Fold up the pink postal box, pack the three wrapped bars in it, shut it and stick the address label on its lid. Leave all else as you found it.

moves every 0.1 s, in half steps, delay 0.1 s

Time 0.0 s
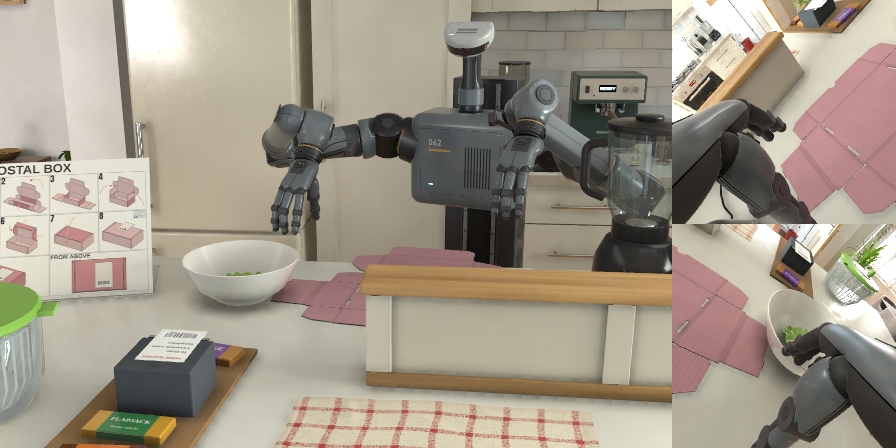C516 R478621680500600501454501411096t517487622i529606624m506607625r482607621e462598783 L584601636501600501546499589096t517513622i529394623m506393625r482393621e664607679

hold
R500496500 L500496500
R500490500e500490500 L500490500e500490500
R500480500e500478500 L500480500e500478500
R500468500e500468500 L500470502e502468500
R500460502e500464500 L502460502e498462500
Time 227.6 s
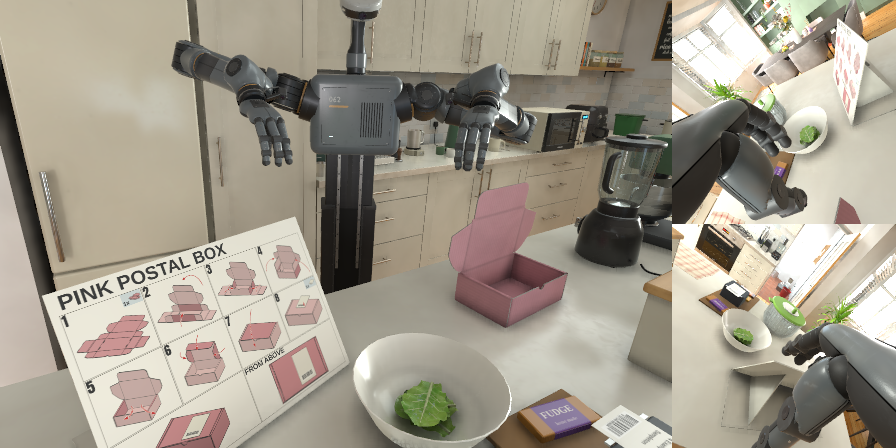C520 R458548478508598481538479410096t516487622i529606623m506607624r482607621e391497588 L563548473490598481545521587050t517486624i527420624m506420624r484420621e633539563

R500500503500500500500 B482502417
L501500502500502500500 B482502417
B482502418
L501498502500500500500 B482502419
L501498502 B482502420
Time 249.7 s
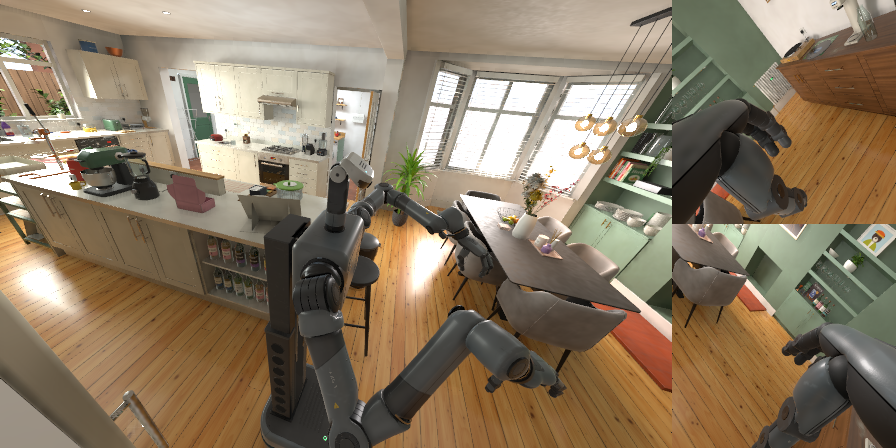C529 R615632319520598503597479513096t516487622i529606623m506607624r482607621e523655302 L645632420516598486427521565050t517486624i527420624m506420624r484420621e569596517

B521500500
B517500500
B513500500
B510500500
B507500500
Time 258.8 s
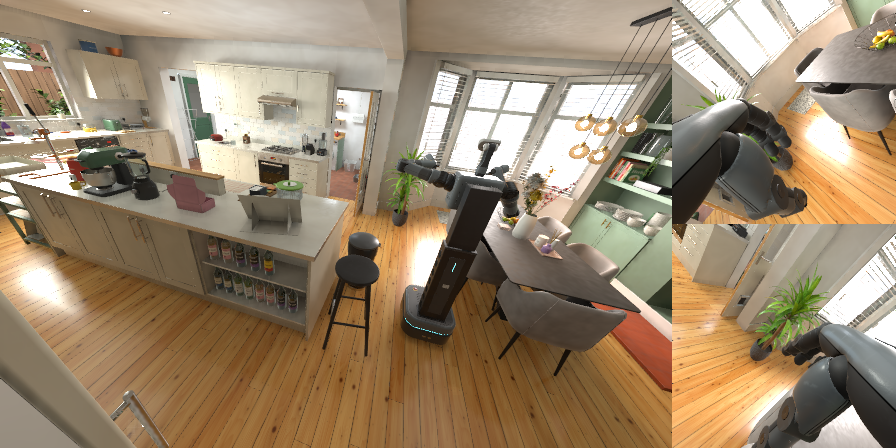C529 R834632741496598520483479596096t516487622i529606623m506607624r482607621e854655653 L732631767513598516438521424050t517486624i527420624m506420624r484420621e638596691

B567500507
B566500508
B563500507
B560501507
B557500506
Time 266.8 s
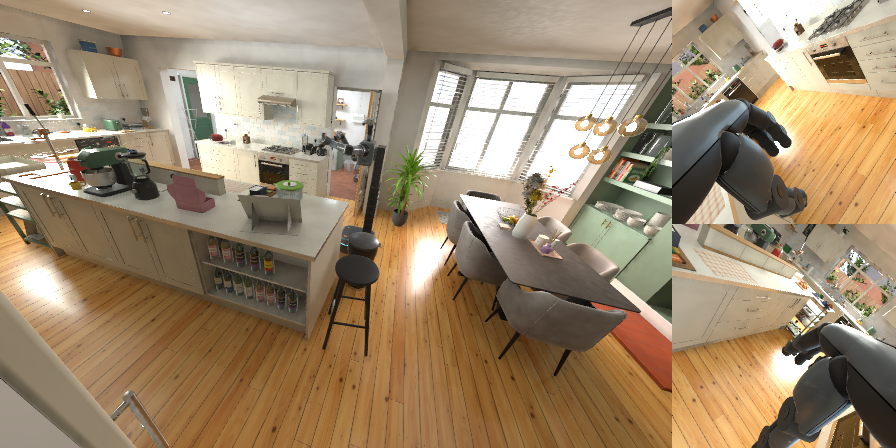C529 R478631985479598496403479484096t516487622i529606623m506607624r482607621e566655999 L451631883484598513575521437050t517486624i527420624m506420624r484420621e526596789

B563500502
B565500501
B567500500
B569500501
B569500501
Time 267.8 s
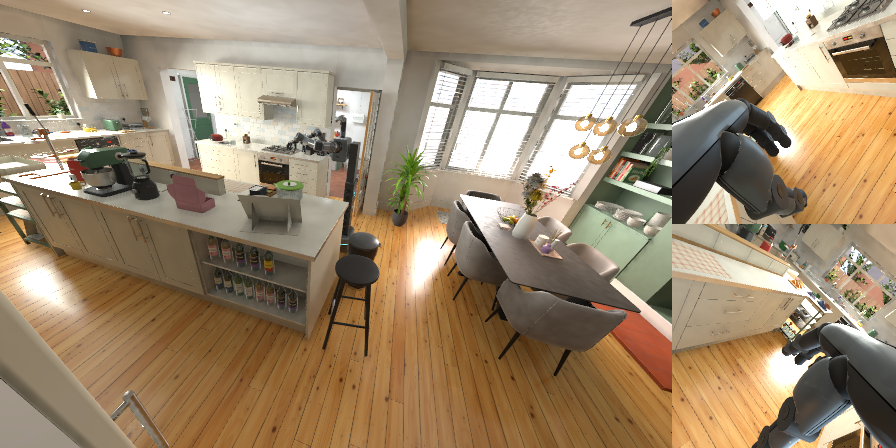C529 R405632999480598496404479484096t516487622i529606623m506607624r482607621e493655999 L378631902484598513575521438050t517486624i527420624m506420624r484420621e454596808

B567500500
B565500501
B563500501
B561500501
B558500500
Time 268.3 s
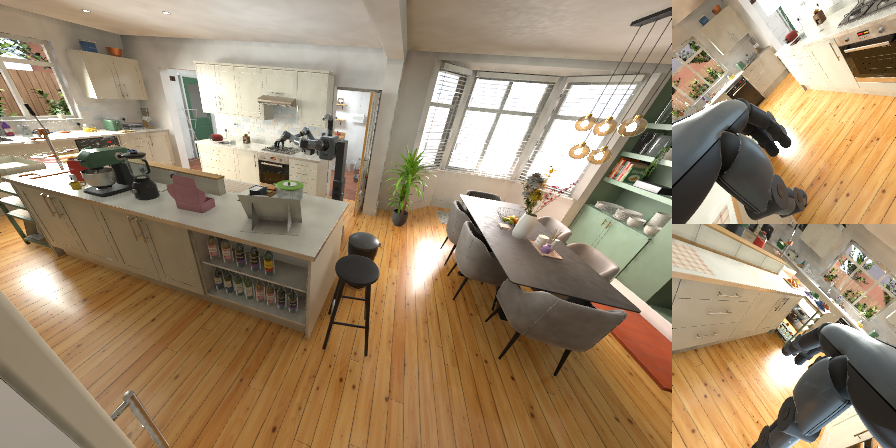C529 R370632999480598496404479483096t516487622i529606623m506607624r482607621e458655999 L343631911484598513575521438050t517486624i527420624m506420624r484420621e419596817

B555500500
B551500500
B548500501
B544500501
B540500501
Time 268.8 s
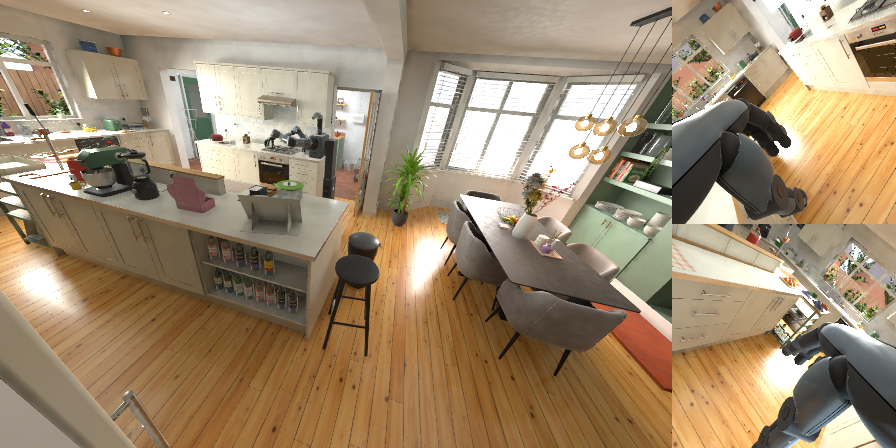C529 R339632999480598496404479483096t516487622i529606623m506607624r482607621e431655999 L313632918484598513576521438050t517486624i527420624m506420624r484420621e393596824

B535500500
B531500500
B527500500
B522500500
B516500500
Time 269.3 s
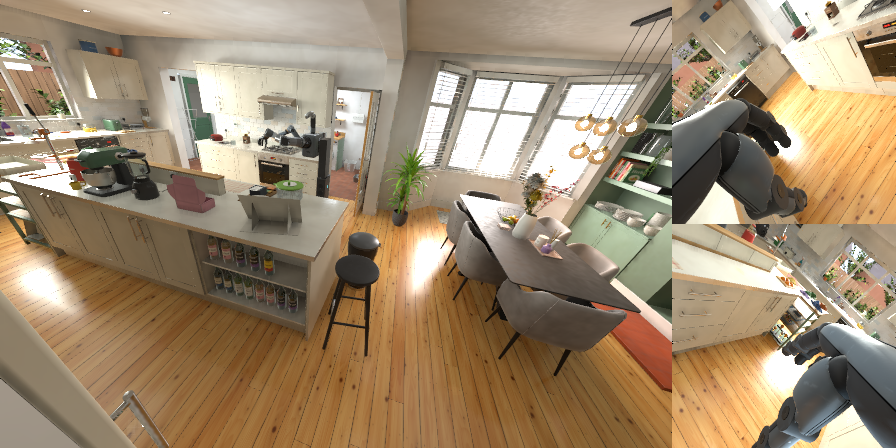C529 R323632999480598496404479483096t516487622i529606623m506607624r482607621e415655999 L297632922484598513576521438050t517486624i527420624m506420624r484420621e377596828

B511500500
B507500501
hold
B502500506
B504500512
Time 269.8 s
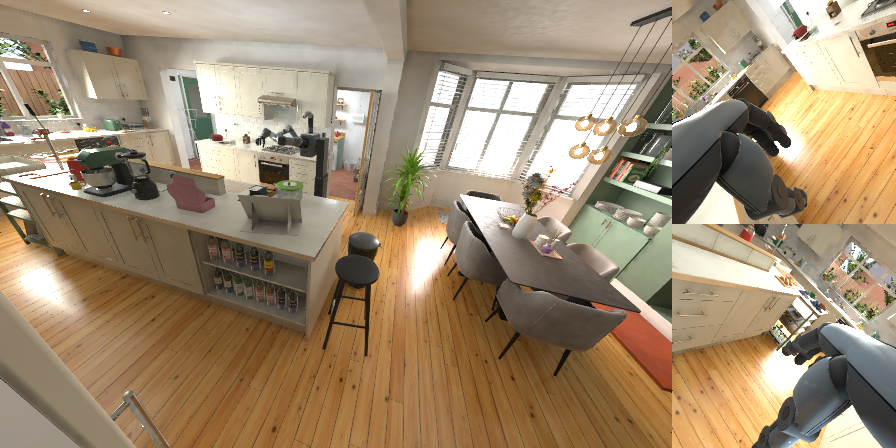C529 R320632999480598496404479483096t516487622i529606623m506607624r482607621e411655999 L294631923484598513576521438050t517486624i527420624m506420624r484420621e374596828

B507500520
L496502498 B510500527
R494502497 B513500533
R496500496 B516500538
L500500498 B518500544
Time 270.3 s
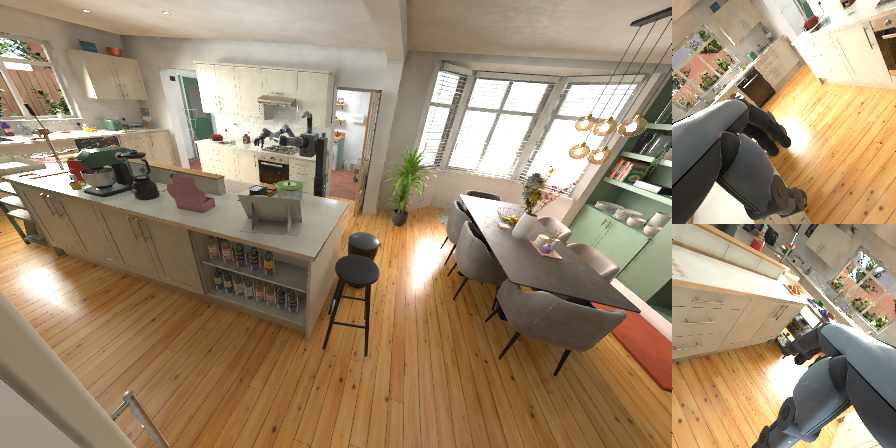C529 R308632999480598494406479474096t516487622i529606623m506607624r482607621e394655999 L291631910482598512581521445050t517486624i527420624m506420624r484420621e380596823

L500500498 B520501550
B522501556
B524501560
B526501563
R498500498 B528502569
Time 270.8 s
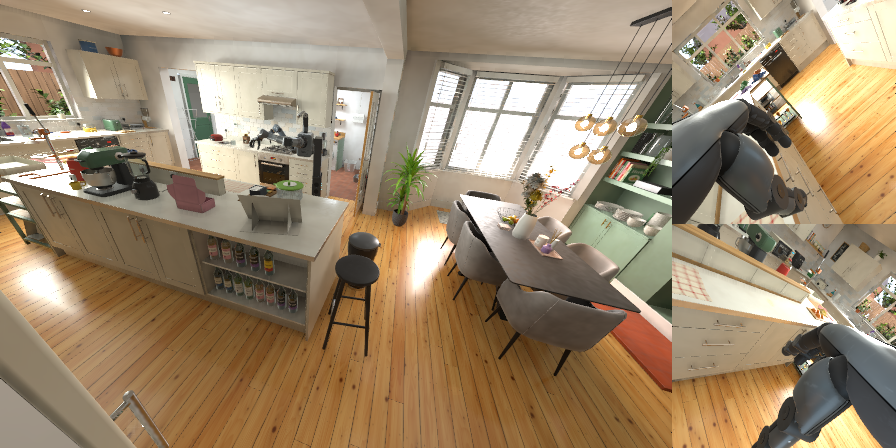C529 R281632982482598490414479453096t516487622i529606623m506607624r482607621e361655999 L288631877480598507591521465050t517486624i527420624m506420624r484420621e394595813

L500500498 B529502573
B530502576
L502500496 B531502577
B533502581
B534503583
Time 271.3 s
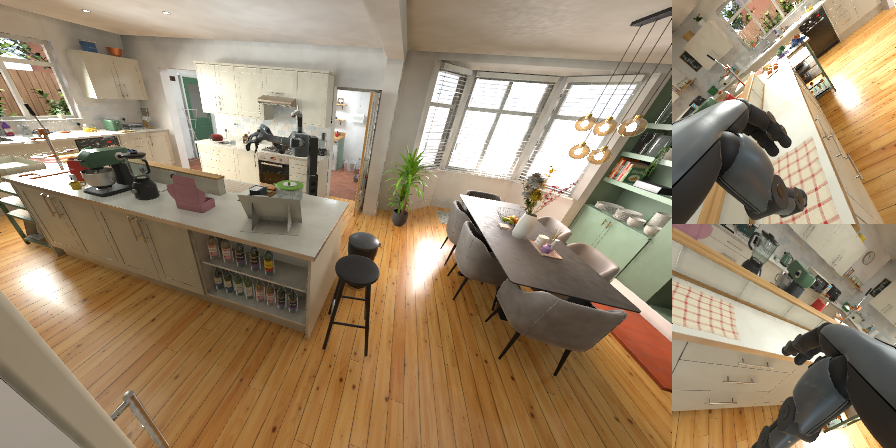C529 R260632941485598485429479433096t516487622i529606623m506607624r482607621e321655999 L295631841479598502597521490050t517486624i527420624m506420624r484420621e416595806

R500500498 B534503584
B533503583
B533503582
B533503582
B533503580
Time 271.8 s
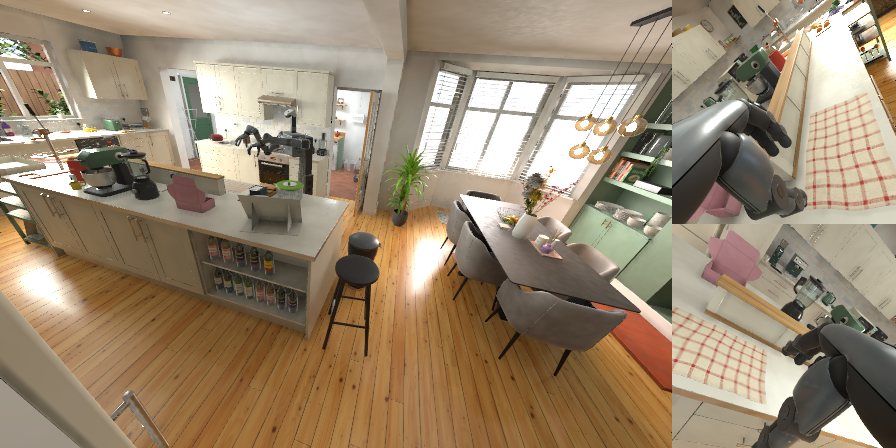C529 R250632883491598482454479414096t516487622i529606623m506607624r482607621e288655963 L315631800480598495595521522050t517486624i527420624m506420624r484420621e441595806

B533503578
B532503576
B530503573
B529503569
B527502565
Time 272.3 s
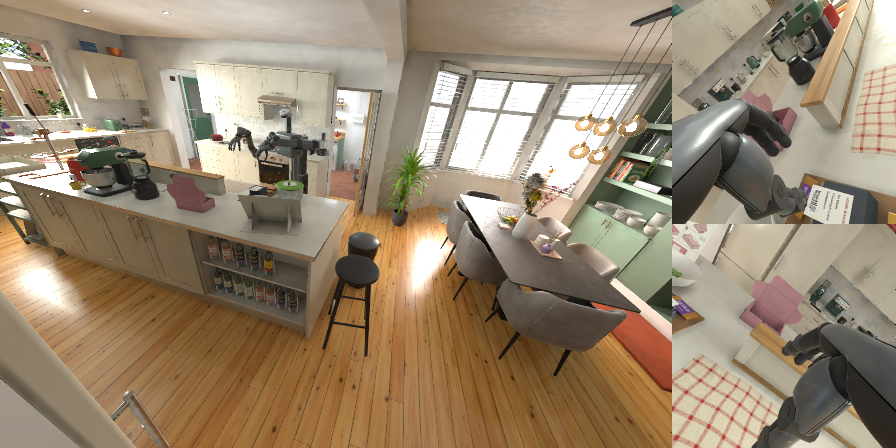C529 R258632830497598480482479404096t516487622i529606623m506607624r482607621e270655918 L344632770482598489585521549050t517486624i527420624m506420624r484420621e463595813

B525502561
B524502558
B522502554
R500500502 B519502547
R500500502 L500500502 B517502541
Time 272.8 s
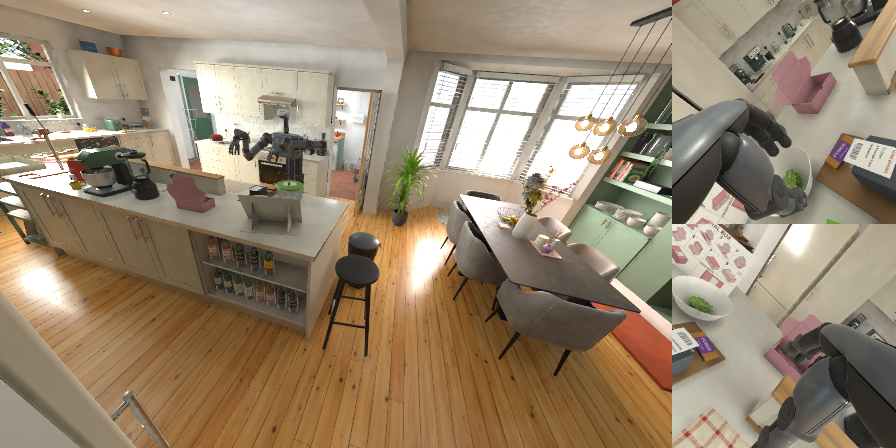C529 R274632792501598479504479402096t516487622i529606623m506607624r482607621e266655883 L372631753485598486571521567050t517486624i527420624m506420624r484420621e477595822

B515501536
L498498504 B512501530
B509501524
R498498504 B507501519
R498498504 L498498502 B504501512
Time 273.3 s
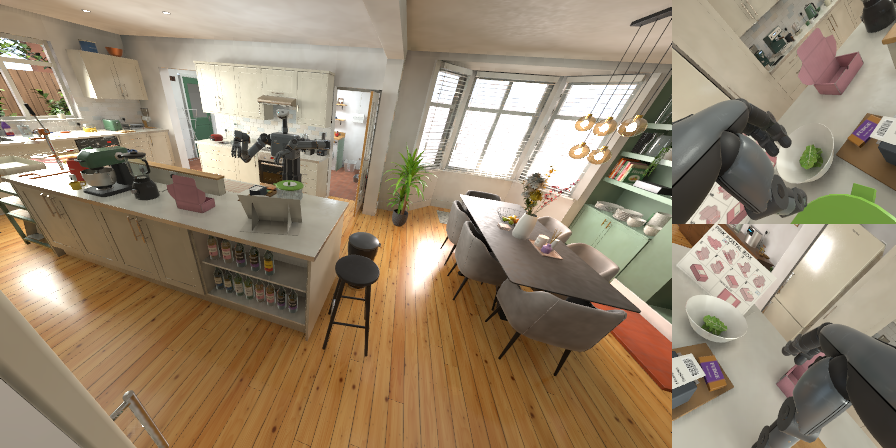C529 R286632775504598480516479403096t516487622i529606623m506607624r482607621e267655866 L387632747486598484563521575050t517486624i527420624m506420624r484420621e483595826

hold
hold
hold
hold
hold
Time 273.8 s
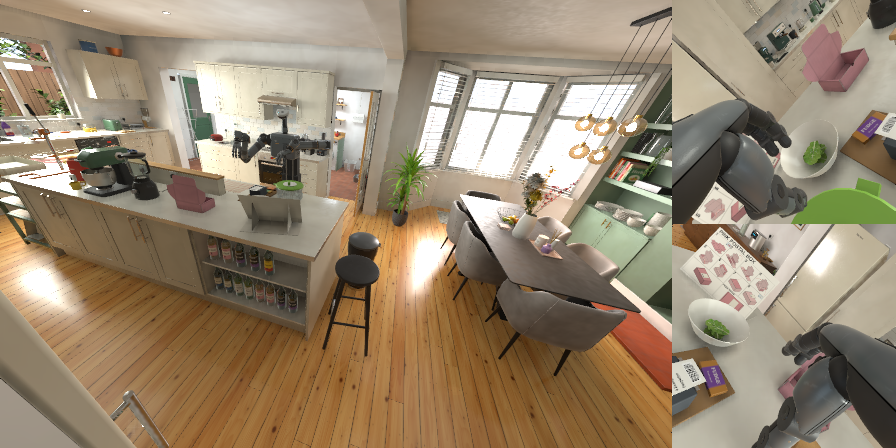C529 R287631774504598480517479404096t516487622i529606623m506607624r482607621e267655865 L389631747487598484562521575050t517486624i527420624m506420624r484420621e483596827

hold
Rt500499500i500501500 B500500500
Rt500493497i501508496m500504498r500502500
Rt500485492i502514492m500512493r499509496
Rt501480488i502520486m500516489r498515491
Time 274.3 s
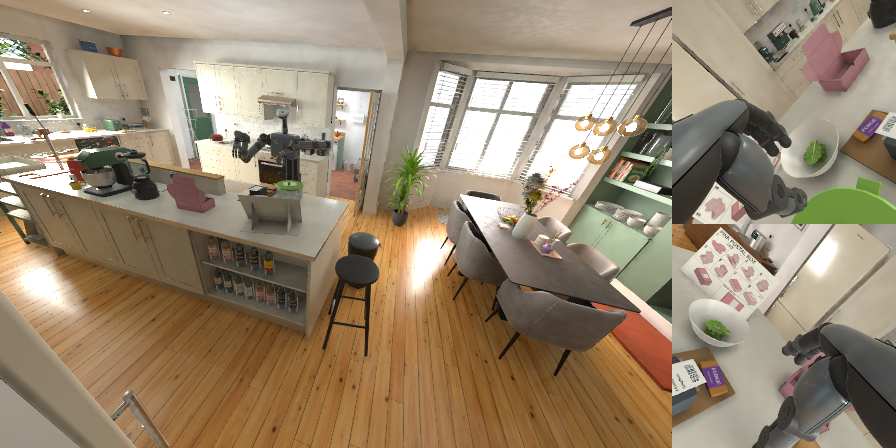C529 R287632773504598480517479404096t516484620i529608623m506609623r482608620e267655865 L389631747487598484562521576050t517486624i527420624m506420624r484420621e483596827

Rt501482487i502519485m500516488r498516489
R500500500m500511491r498516487
Ri501506493m500509493
Rt500498498
Ri500501499
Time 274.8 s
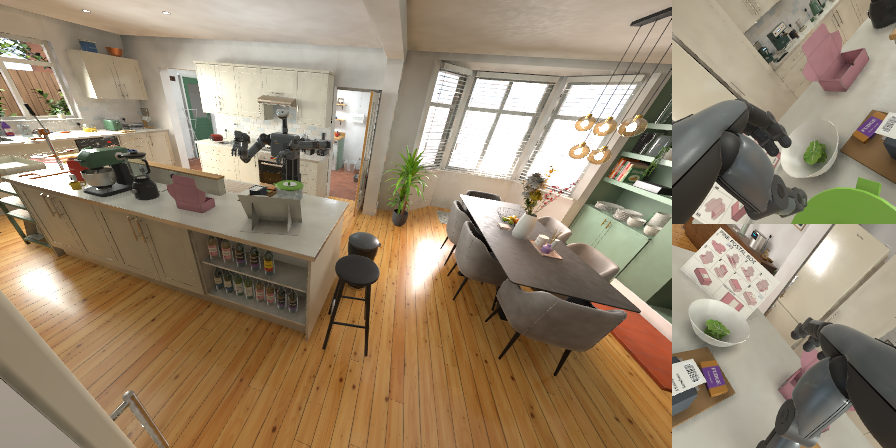C529 R287632774504598480517479404096t517463607i532629606m506630608r480630605e267655865 L389631747487598484562521576050t517486624i527420624m506420624r484420621e483596827

R514512503502492502500t500502501i500498502m500498501r500496504
R537536509502478504500t499506505i500497503
R555552515503470506500t500502501i500498502m500498502r500498501
R559556515503466506500t500503503i500499501r500498501
R559556515504466504500t500512507i500493504m500495502
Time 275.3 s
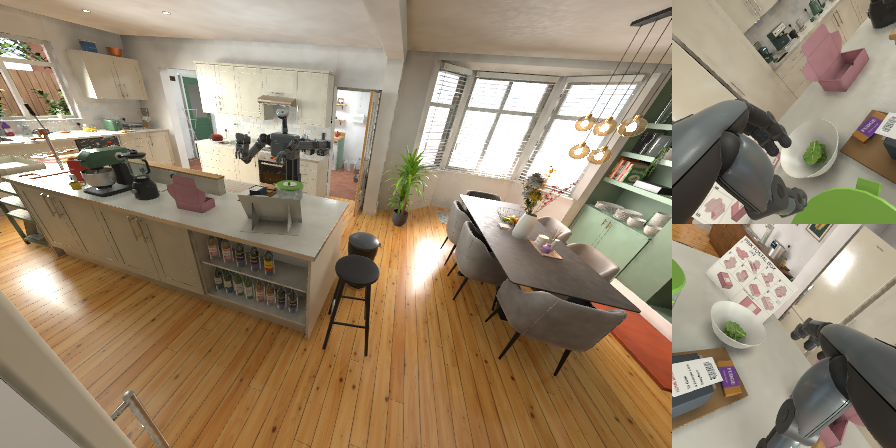C529 R296640776504598482534482408096t517467609i531627609m506629609r480627607e269659869 L389631747487598484562521576050t517486624i527420624m506420624r484420621e483596827

R559556515504466504500t500501501i500499500m500499500r500499501
R559556515503466506500t500509505i500495503m500496502
R559556515505466506500t500495496i500502500m500500501
R559556515506468505500
R559558515504468504500
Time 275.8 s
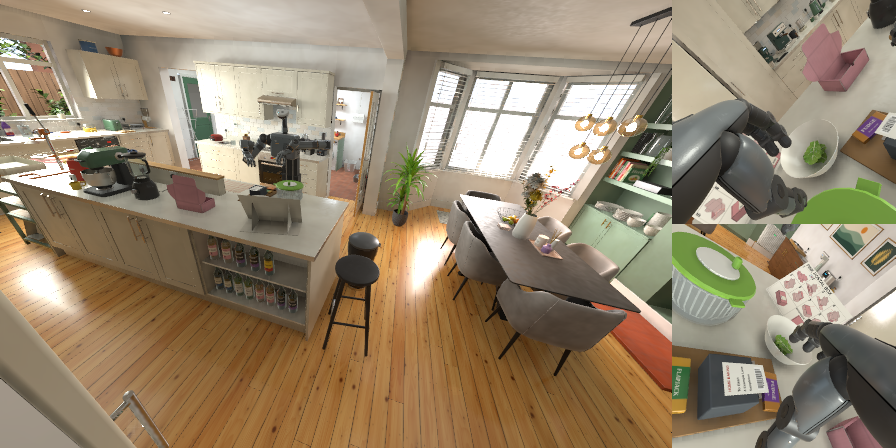C529 R314657781503599488565489425096t517470611i531625611m506625611r480626608e271662872 L389631747487598484562521576050t517486624i527420624m506420624r484420621e483596827

R557558515503466506500
R557556515503466506500
R559554515504468504500e515508493
R559556515504468504500e517510491
R559558515503466506500e515506487
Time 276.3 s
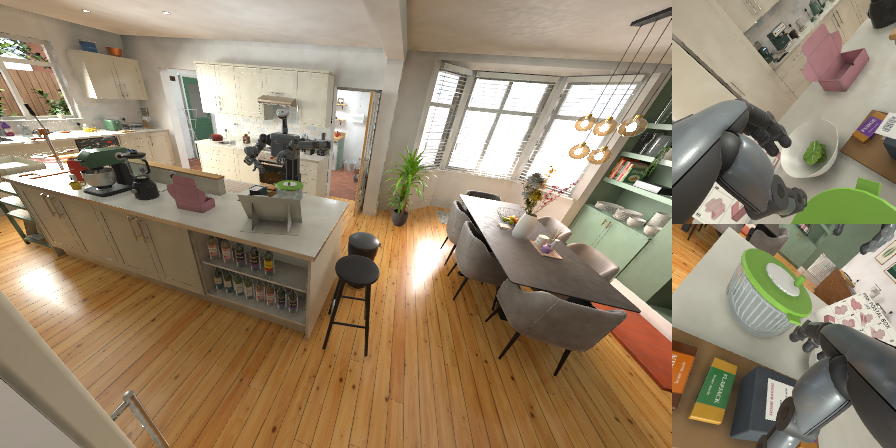C529 R328671785501600492584494446096t517468610i531625611m506626611r480626608e274664872 L389631747487598484562521576050t517486624i527420624m506420624r484420621e483596827

R559560515503466506500e515504485
R549568512504472504500e517506491
R534582507502480502500
R518594502502490502500
R506598499
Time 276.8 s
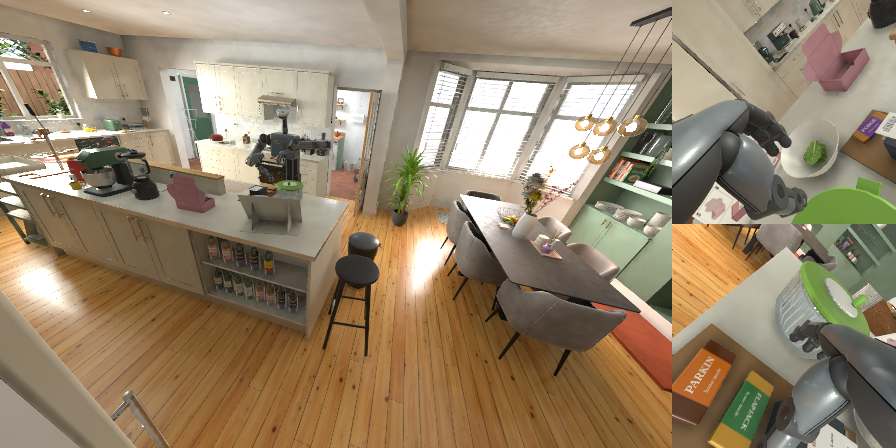C529 R341691788498600495595500470096t517468610i531625611m506626611r480626608e278666871 L389631747487598484562521576050t517486624i527420624m506420624r484420621e483596827

R500576498
R498534500
hold
hold
hold
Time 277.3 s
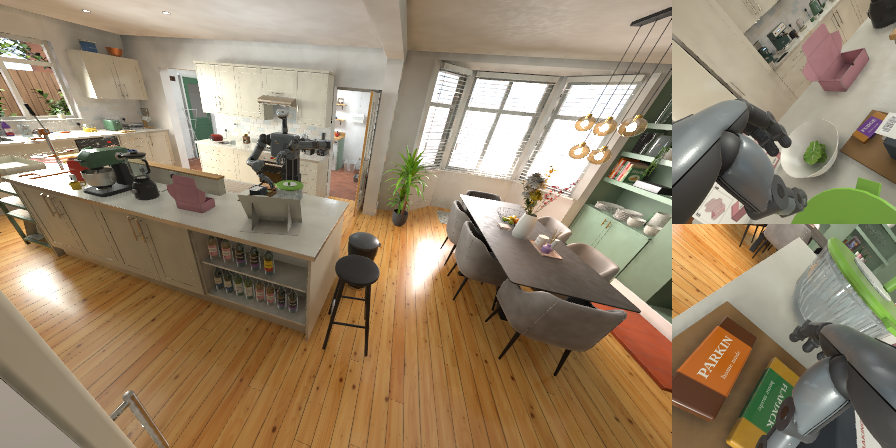C529 R341704788498600495595500470096t517468610i531625611m506626611r480626608e279668873 L389631747487598484562521576050t517486624i527420624m506420624r484420621e483596827

hold
hold
R500500498
R500500498500498500500
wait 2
R500524502
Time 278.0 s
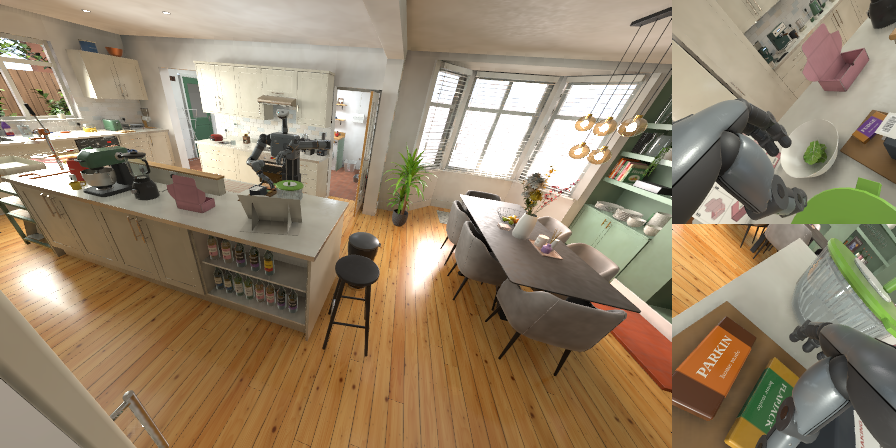C529 R341704788498600495596500471096t517468610i531625611m506626611r480626608e279668873 L389631747487598484562521576050t517486624i527420624m506420624r484420621e483596827

R500546504
R500544502
R500530500
R500516500
hold
